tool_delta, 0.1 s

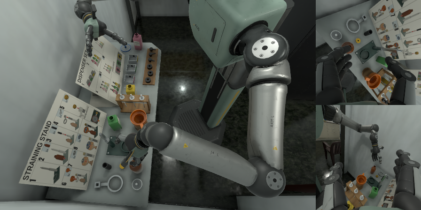R -234 498 543, 54 11 -84, -77 -33 -54, 126, tips 0 -75 145, 23 74 147, 0 74 147, -23 74 147. L -168 710 169, -53 85 -1, -69 -43 59, 83, tips 0 51 145, 23 -50 147, 0 -50 147, -23 -50 147. Base. Camera 1794, -5 88 47, 100 6 0

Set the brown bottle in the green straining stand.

R500500500500500500500 L490478511509505529501t500500500i500500500m500500500r500500500 B500500500
